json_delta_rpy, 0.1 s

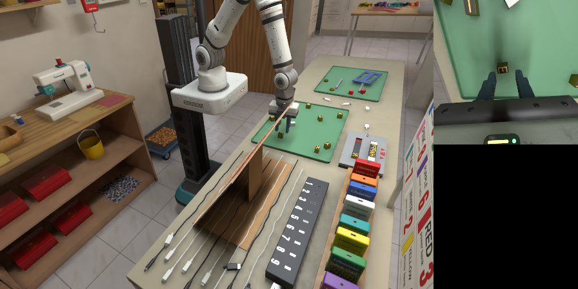R 467 -99 54, 1 0 -100, 100 8 1, 34. Base. Camera 737 -964 642, -47 65 -59, 84 53 -9

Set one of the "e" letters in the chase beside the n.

{"arm": {"position": {"x": -0.6, "y": 0.2, "z": -0.6}}}
